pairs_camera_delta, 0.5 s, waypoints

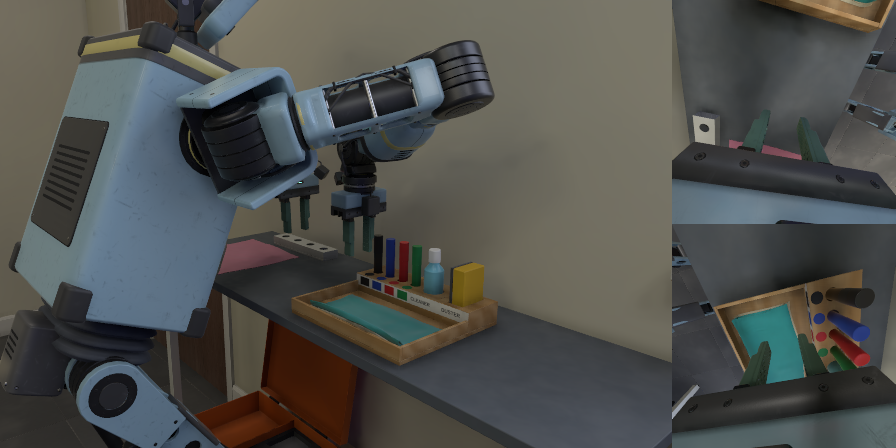R 46 49 1192, 0 97 25, 77 -16 62, 39. L -94 5 1359, 3 98 22, -77 16 -62, 39. Base. Camera 452, 0 -97 -23

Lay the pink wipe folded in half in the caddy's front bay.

R: position x=-1 y=+0 z=+1 rotation rx=-0.1 ry=+0.0 rz=-0.1 | L: position x=-1 y=+0 z=+1 rotation rx=-0.1 ry=+0.0 rz=-0.1 | base forward=+0 left=+55 turn_left=+0.0
